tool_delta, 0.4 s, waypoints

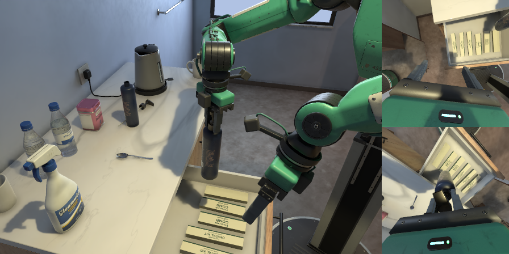R 61 471 665, -1 100 -1, 55 0 -83, 29. L 131 437 359, -34 94 1, 52 18 83, 90. Camera 850, 0 58 81, 100 0 0

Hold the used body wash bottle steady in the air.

R539567534502503549495 L504560551486543491500
